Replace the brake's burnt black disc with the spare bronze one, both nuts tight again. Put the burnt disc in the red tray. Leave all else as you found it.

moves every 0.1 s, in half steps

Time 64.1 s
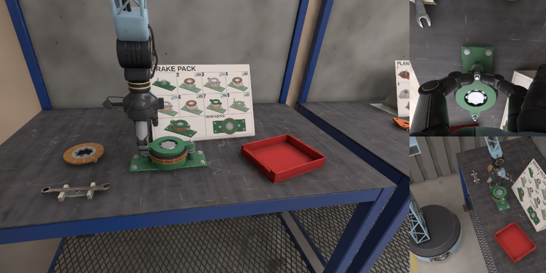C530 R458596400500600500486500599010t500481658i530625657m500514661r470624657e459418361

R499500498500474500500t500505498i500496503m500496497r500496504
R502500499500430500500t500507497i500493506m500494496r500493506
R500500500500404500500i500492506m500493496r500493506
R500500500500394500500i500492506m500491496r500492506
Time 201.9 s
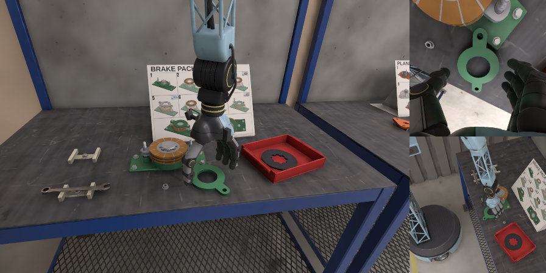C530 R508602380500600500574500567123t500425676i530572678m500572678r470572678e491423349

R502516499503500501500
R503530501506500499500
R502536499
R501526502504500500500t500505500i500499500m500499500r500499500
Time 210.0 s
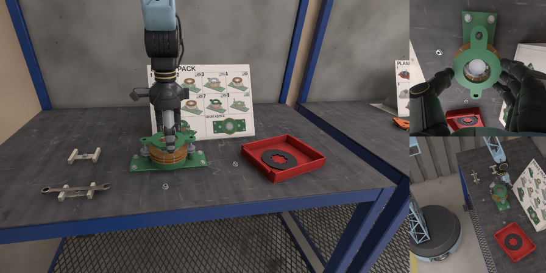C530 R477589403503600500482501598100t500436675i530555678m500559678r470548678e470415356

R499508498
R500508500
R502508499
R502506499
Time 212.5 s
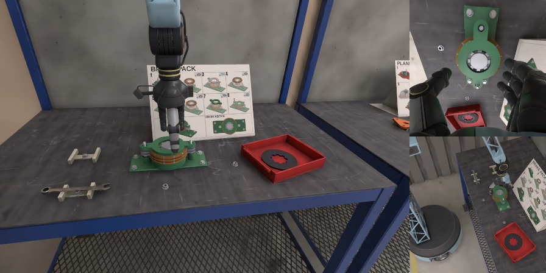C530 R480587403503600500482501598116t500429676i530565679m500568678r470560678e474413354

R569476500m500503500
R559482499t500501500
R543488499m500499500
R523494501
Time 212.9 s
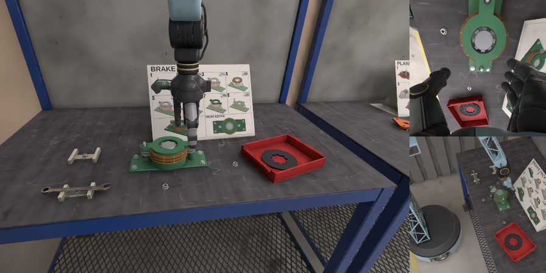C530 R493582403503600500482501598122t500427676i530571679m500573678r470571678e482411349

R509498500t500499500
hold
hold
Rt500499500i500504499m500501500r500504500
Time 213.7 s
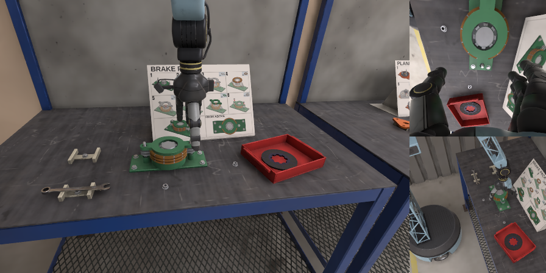C530 R495582403503600500482501598147t500414677i530606670m500584679r470601672e483411349

Rt500495499i500515489
Rt500496499i500507494r500510492
Ri500503497r500503497
Ri500505496
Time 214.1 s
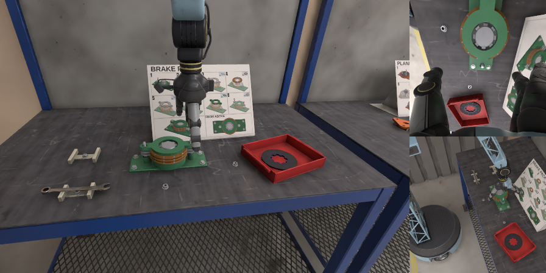C530 R495582403503600500482501598152t500408676i530620661m500591678r470624657e483411349

R513500499500498500500t500504500i500504496m500496500
R537502500500494500500t500508500i500504496m500492500
R564506499499492503500t500511500m500490500
R580508499499490503500t500511500m500490500
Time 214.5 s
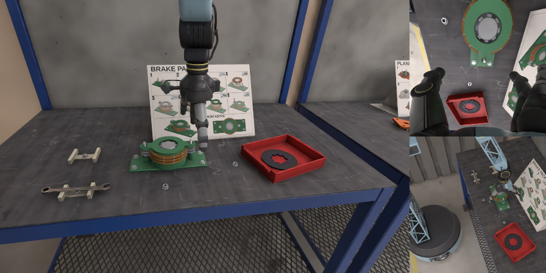C530 R501583403503600500478501598144t500415676i530624657m500582678r470624657e488413347

R589508498501488502500t500509500m500490500
R587508499501488502500t500507500m500490500
R586510498501488502500t500506500m500490500
R589508498501488502500t500506499m500489500
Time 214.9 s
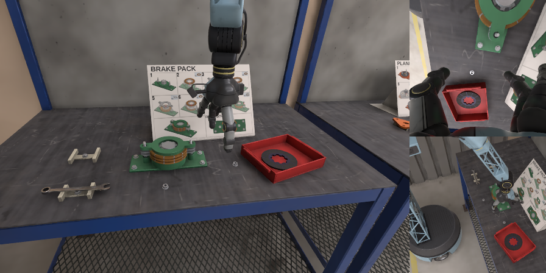C530 R519584402501600500470501595121t500425677i530625657m500570678r470624657e501419341

R577514498501490502500t500507499m500489500
R559522499501492502500t500507499m500489500
R532536500t500508500m500489500
R516548500t500508500m500489500
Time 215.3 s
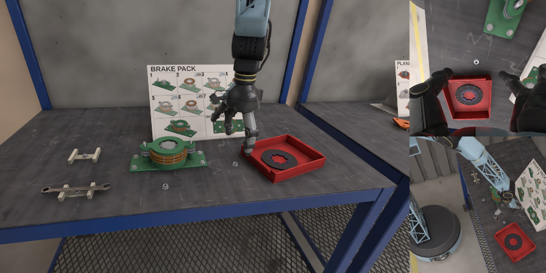C530 R531589402500600500465500593100t500433676i530625657m500556678r470624657e510427336

R502556499t500509500m500489497
R499558498t500509500m500488492
R498554501t500509500m500489487
R499552498t500509500m500490486e505544504
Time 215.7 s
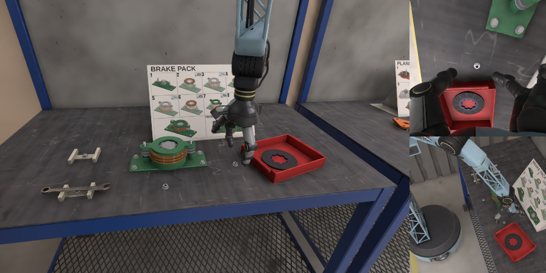C530 R532599402500600499465500594077t500441676i530625657m500542672r470624657e510437339

R500538500t500509499m500491490
R499520498t500510494m500490495
Rt500511489m500490498
Rt500511485m500495499
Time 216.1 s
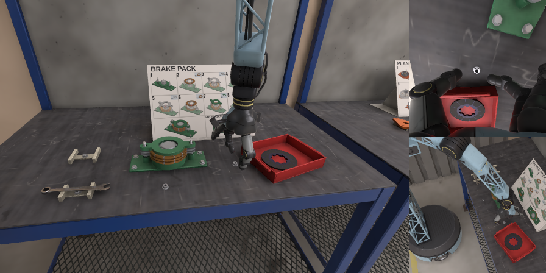C530 R531606402500600500465500594049t500455671i530625657m500528660r470624657e511442339

Rt500510487m500495500
Rt500509492
Rt500508497
Rt500506500
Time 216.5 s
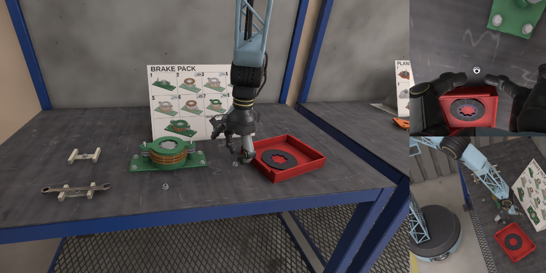C530 R531606402500600500465500594032t500468657i530625657m500523660r470624657e511442339

Rt500505501
R502502499t500502501
R503516498500502500500t500503499i500498502m500497498r500498502
R506530499500504500500t500501500i500500501m500499500r500501500
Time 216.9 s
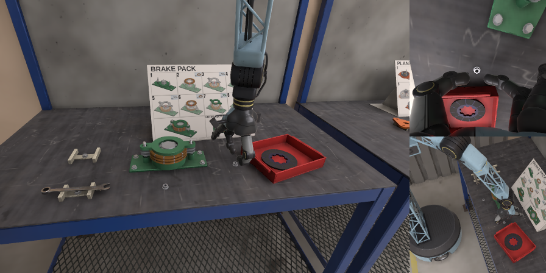C530 R532607402500600500465500594027t500472658i530624657m500522660r470624657e511443339

R506536499
R504530500500502500500t500502499i500498502m500497499r500498502
R501518497t500502500i500500499m500499500r500499500
Rt500505500i500501499m500496500r500501499
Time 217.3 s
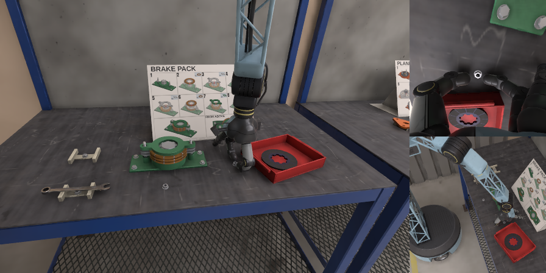C530 R533613402500600500467500594023t500474657i530623658m500520659r470623659e511449340

Rt500505500m500496501
Rt500505500
Rt500504500m500495500
Rt500504500m500495500
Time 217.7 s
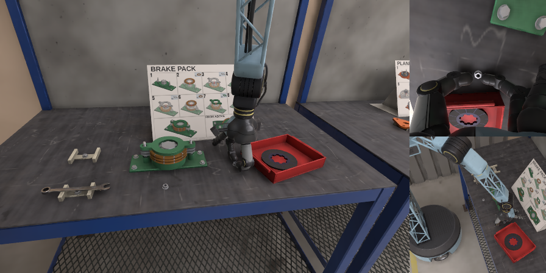C530 R533613401500600500467500594015t500478658i530625656m500517660r470622659e511448340

Rt500504500m500495500
Rt500504500m500495500
Rt500504500m500495500
Rt500500499i500499501m500498499
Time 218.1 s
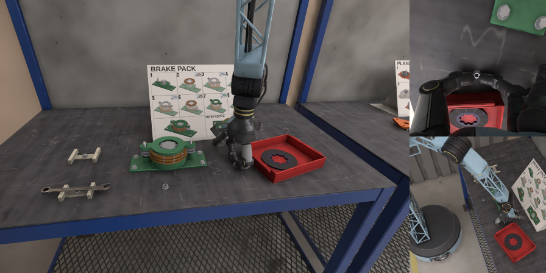C530 R533613401500600500467500594007t500482659i530625656m500512661r470623659e511448340

Rt500502498i500494505m500496497r500499501
R500492500i500493506r500496504
R500476500t500504498i500493506m500495497r500494505
R500450500i500492506r500494505
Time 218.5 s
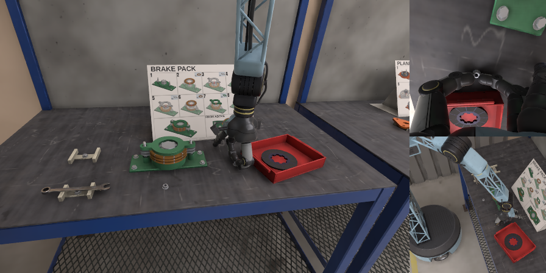C530 R533611401500600500467500594006t500482658i530619662m500511660r470619662e511446339

R500428500i500492506m500494497r500492506
R500412500i500492506
R500406500i500492505r500494504
R481418504498498501500i500492505r500495504
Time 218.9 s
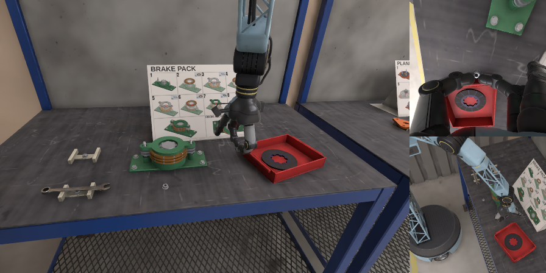C530 R533594401500600500467500594006t500482658i530609669m500511660r470611668e511432337

R449446508498492501500i500494504r500494504
R415474511498488501500i500493504
R395492513500486500500i500496502
R388498513500484500500e447476532
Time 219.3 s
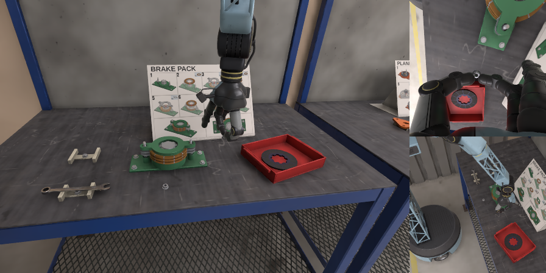C530 R518587403500600500460500592006t500482658i530601674m500511660r470605672e503422340

R385500512500482500500i500498501e443480534
R397502512498484501500e449488531
R415504511498488501500e456494527
R446512505498492501500e470502519
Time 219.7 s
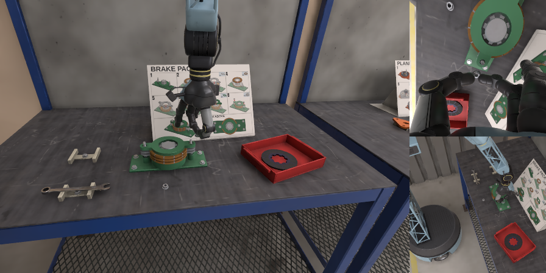C530 R498588406500600500451500587006t500482658i530599675m500511660r470605672e492419347

R476516502e488510511
R496518500e502514503
Re504508500
hold
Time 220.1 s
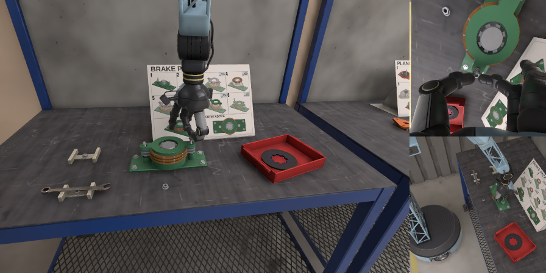C530 R495591406500600499449500586006t500482658i530599675m500511660r470605672e491421348

hold
R499500498502500499500
hold
R500500500
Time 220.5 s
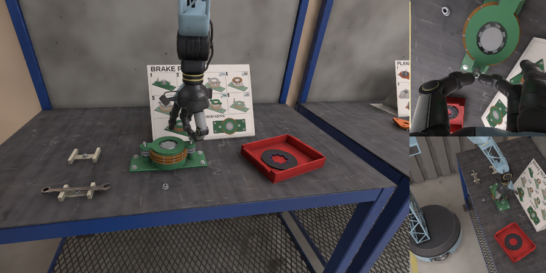C530 R494590406500600500449500586006t500482658i530599675m500511660r470605672e490421349

hold
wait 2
R498502501
R497504504
R499506503
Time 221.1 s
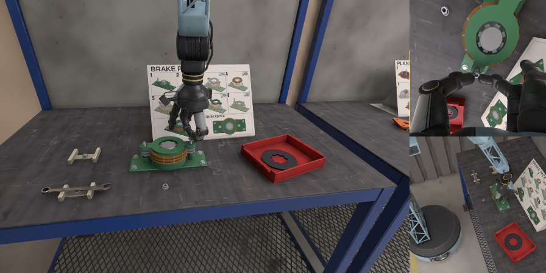C530 R494591407500600500449500586006t500482658i530599675m500511660r470605672e490422349

R500508500
R500510500
R500510500
R500510500
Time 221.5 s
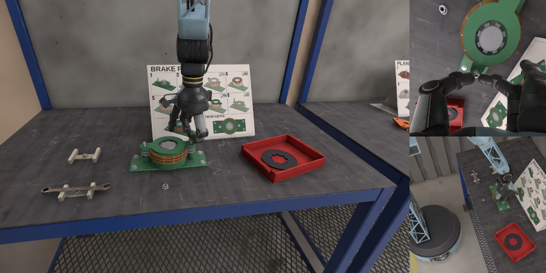C530 R494593407500600500449500586006t500482658i530599675m500511660r470605672e490423349

R500510500
hold
R500500500
hold
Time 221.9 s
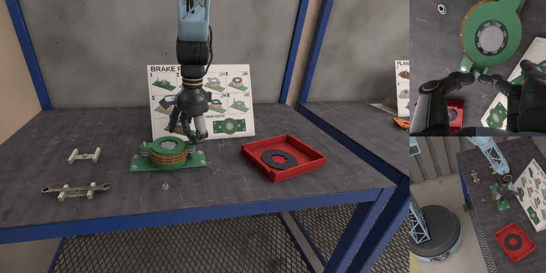C530 R494593407500600500449500586006t500482658i530599675m500511660r470605672e490424350

hold
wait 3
R499500494t500503499i500499500m500496499
R496500489t500501500i500499500m500499500
R496500489t500499500i500501500m500500499
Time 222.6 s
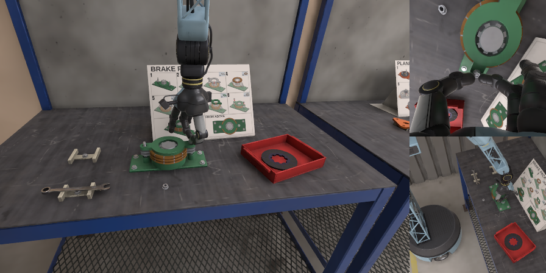C530 R494593407500600500449500586006t500482658i530598675m500511660r470605672e490423350

Rt500501500i500527482m500498499r500519485
Rt500503499i500523484m500494497r500516488
Rt500504498i500510492m500492496r500507495
Rt500504498i500497502m500491496r500494504
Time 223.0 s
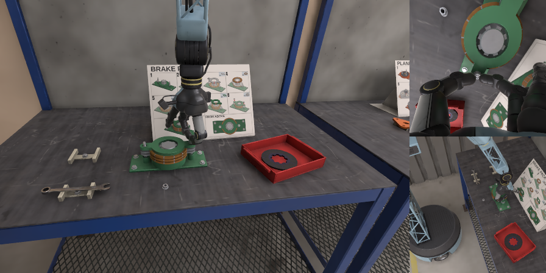C530 R494593406500600500449500586006t500484657i530618662m500513660r470619662e490423350

R501500497498502501500i500492505r500492506
R501502497498516501500t500504498i500492505m500490495r500492506
R501502497500536500500t500505498i500492505m500489495r500492505
R500502496500570500500i500493504r500492505
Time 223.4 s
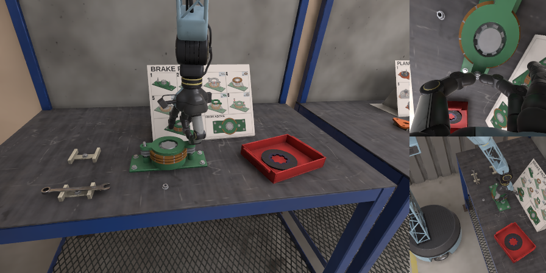C530 R494593406500600500459500591006t500484658i530609668m500513661r470609669e489423350

R500502496500600500500i500493504r500494504
R500502496498616501500i500493504r500493504
R500502496497618499500i500495503r500495502
R500504496497620499500i500495503m500489494r500498501
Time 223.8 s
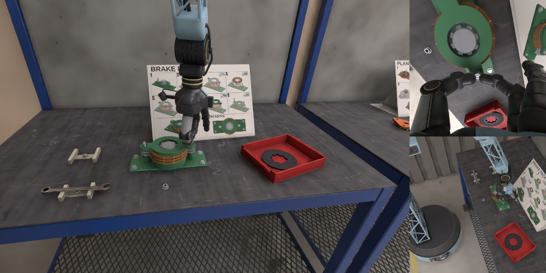C530 R494593406499600500532500595005t500484658i530601673m500513661r470600674e480421354

R498504497499620498500t500504497i500495503r500497501
R498504497500620500500
R498504497500618500500
R498502497497618499500i500498501r500497501
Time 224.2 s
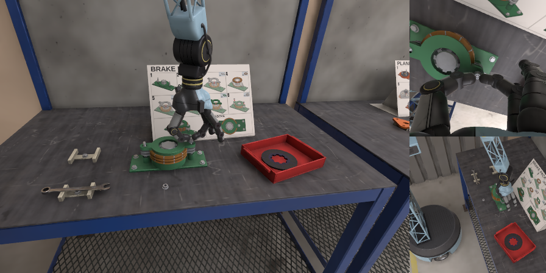C530 R494593406499600500592500540005t500484658i530596676m500513661r470597675e470421358

R498502497497618499500
R498502497499620498500e450506517
R498502497500620500500
R496502497498618501500
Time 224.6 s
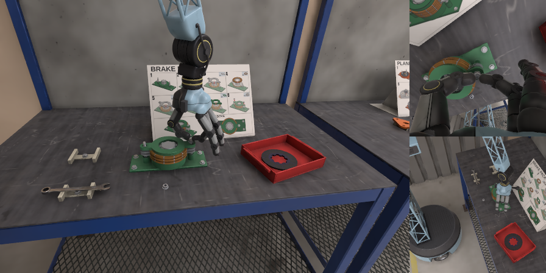C530 R494593406500600500591500459005t500484658i530595676m500512661r470595676e460422362

R496504497497616499500
R496502497499604498500
R497502499499586498500
R497502499500552500500
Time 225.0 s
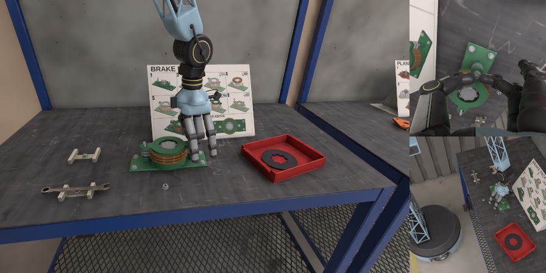C530 R494593405500600500541500409005t500483658i530595676m500512660r470595676e450425365

hold
hold
hold
R498506501500484500500t500503499m500495498
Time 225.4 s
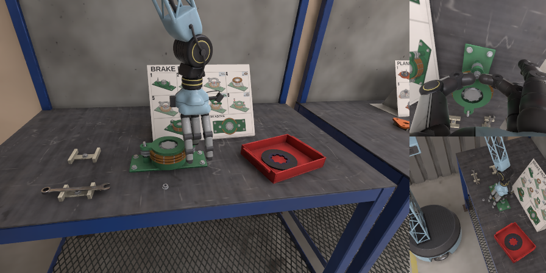C530 R494593405500600500533500406006t500483658i530595676m500512660r470595676e449425365

R500510500500464500500t500501500m500499500
R500510500500432500500t500499500m500501500
R500508500500404500500
R500508500500386500500t500498500m500502501
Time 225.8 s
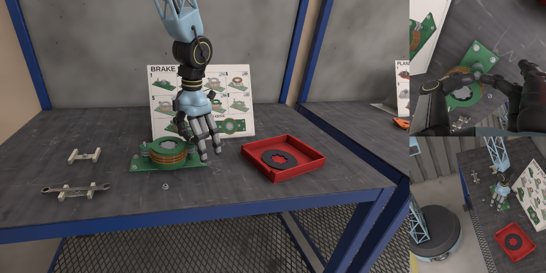C530 R494594405500600500569500427008t500482658i530595676m500514660r470595676e454424364

R500504500500382500500t500498500
R500502500501382502500t500494501i500502499m500505501r500502499
R499502503501380502500t500493501i500515492m500508501r500515492
R499502503501380502500t500496500i500517491m500508501r500517491
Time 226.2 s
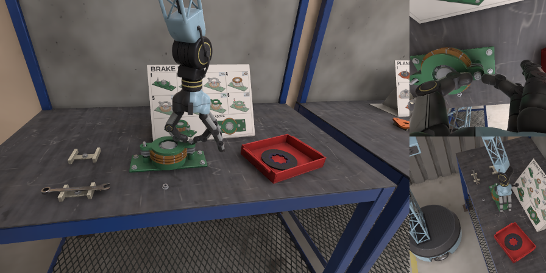C530 R494595405500600500599500512019t500477658i530604672m500519660r470603672e464423361

R500500500500380500500t500500499i500516490m500504500r500516490
R502498499503382501500t500502500i500515489m500500499r500515489
R502498499501384502500i500512490r500512490
R502498499501384502500i500509493m500498500r500509493
